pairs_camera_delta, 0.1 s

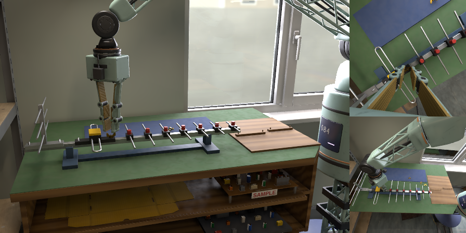R -223 29 1177, -1 96 29, 91 13 -40, 22. Base. Camera 1293, 0 -96 -29

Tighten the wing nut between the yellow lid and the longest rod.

position x=+0 y=+0 z=+0 rotation rx=+0.1 ry=-19.5 rz=-5.9 | base forward=+0 left=+0 turn_left=+0.0
